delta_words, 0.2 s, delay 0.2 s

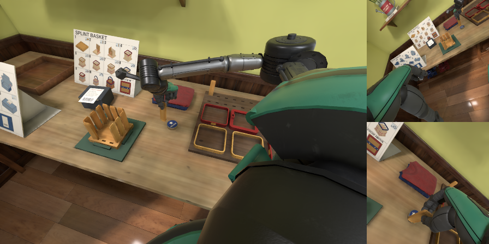R -64 403 464, 0 100 2, 28 -2 96, 3, tips 15 37 124, 24 56 125, 7 54 126, -10 42 56, -22 42 51. L -561 80 -156, -1 100 -1, -9 -1 -100, 96, tips 15 12 123, 21 -106 124, 4 -106 125, -13 -107 122, -28 -104 102. Base. Head -44 45. Camera 567, 3 73 68, 100 -4 0

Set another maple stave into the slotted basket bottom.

R left 80 down 2 near 62 tipaway 0 close 3t501517493i498493497m499490495r500499501l500500500 L right 0 B500500500
